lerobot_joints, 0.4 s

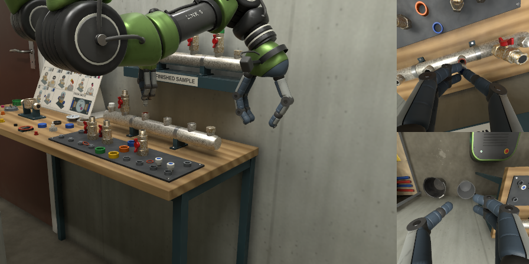R joints 9 -12 120 -39 -95 -111, 378 -335 195, 0 0 -100, -8 100 0, 37, tips 0 -28 146, 12 27 147, -12 27 147. L joints -12 14 81 -43 -87 -100, 577 203 145, 2 6 -100, 36 93 6, 1, tips 0 9 145, 12 -10 146, -12 -9 146. Torso joints 790. Base. Camera -298 -688 375, 77 58 -28, 61 -79 3
{"right_j1.pos": 8.5, "right_j2.pos": -12.3, "right_j3.pos": 120.0, "right_j4.pos": -38.8, "right_j5.pos": -95.4, "right_j6.pos": -111.5, "right_grip.pos": 29, "right_thumb_x.pos": 0.0, "right_thumb_y.pos": -27.6, "right_thumb_z.pos": 145.6, "right_index_x.pos": 11.5, "right_index_y.pos": 26.6, "right_index_z.pos": 146.6, "right_middle_x.pos": -11.5, "right_middle_y.pos": 26.6, "right_middle_z.pos": 146.6, "left_j1.pos": -11.7, "left_j2.pos": 14.4, "left_j3.pos": 80.6, "left_j4.pos": -42.8, "left_j5.pos": -87.0, "left_j6.pos": -100.4, "left_grip.pos": 1, "left_thumb_x.pos": 0.0, "left_thumb_y.pos": 8.7, "left_thumb_z.pos": 144.5, "left_index_x.pos": 11.5, "left_index_y.pos": -9.8, "left_index_z.pos": 146.0, "left_middle_x.pos": -11.5, "left_middle_y.pos": -9.3, "left_middle_z.pos": 146.3, "t1.pos": 789.8, "forward.pos": 0.0, "left.pos": 0.0, "turn_left.pos": 0.0}

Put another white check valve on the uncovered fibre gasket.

{"right_j1.pos": 8.5, "right_j2.pos": -12.3, "right_j3.pos": 120.0, "right_j4.pos": -38.8, "right_j5.pos": -95.4, "right_j6.pos": -111.5, "right_grip.pos": 29, "right_thumb_x.pos": 0.0, "right_thumb_y.pos": -27.9, "right_thumb_z.pos": 145.6, "right_index_x.pos": 11.5, "right_index_y.pos": 26.2, "right_index_z.pos": 147.0, "right_middle_x.pos": -11.5, "right_middle_y.pos": 26.2, "right_middle_z.pos": 147.0, "left_j1.pos": -11.6, "left_j2.pos": 14.7, "left_j3.pos": 76.0, "left_j4.pos": -43.1, "left_j5.pos": -83.8, "left_j6.pos": -97.5, "left_grip.pos": 0, "left_thumb_x.pos": 0.0, "left_thumb_y.pos": 4.4, "left_thumb_z.pos": 142.6, "left_index_x.pos": 11.5, "left_index_y.pos": -6.9, "left_index_z.pos": 145.1, "left_middle_x.pos": -11.5, "left_middle_y.pos": -5.4, "left_middle_z.pos": 144.6, "t1.pos": 789.8, "forward.pos": 0.0, "left.pos": 0.1, "turn_left.pos": 0.0}
